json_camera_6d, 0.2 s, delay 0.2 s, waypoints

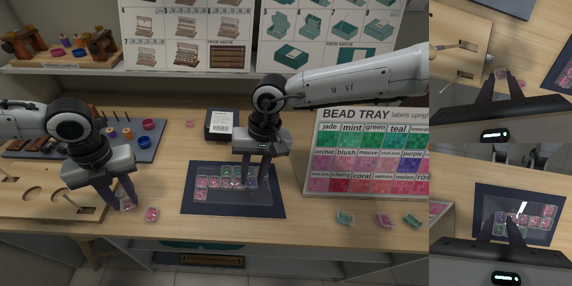R 105 102 515, 0 75 66, -100 -3 3, 34. L -234 153 480, 3 74 67, 93 -27 26, 34. Base. Camera 482, 0 -69 -72
{"right": {"position": [0.105, 0.102, 0.515], "rotation": [-0.047, 0.659, -0.751, -0.999, -0.034, 0.033], "gripper": 0.034}, "left": {"position": [-0.234, 0.153, 0.480], "rotation": [-0.373, -0.610, 0.699, 0.927, -0.271, 0.259], "gripper": 0.034}, "base": [0.000, 0.000, 0.000]}

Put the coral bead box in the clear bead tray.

{"right": {"position": [0.104, 0.102, 0.515], "rotation": [-0.047, 0.658, -0.752, -0.999, -0.035, 0.032], "gripper": 0.039}, "left": {"position": [-0.234, 0.154, 0.480], "rotation": [-0.381, -0.606, 0.698, 0.924, -0.276, 0.264], "gripper": 0.030}, "base": [0.000, 0.000, 0.001]}
